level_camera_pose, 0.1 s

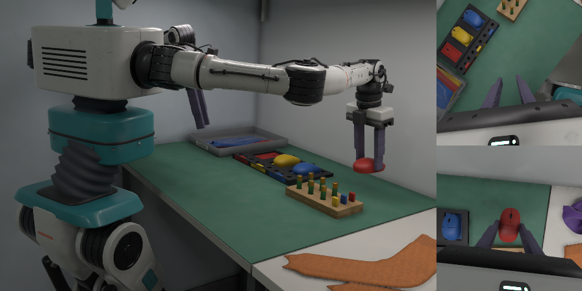R 434 377 1188, 14 99 6, 46 -1 -89, 57. L -39 298 1289, 25 97 -7, -25 -1 -97, 39. Base. Camera 474, 1 27 96, 100 -2 0
R609594547514599506546499411057 L490574572525597493475499403039 B500500500

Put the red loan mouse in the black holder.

R603594555514599507547500411053
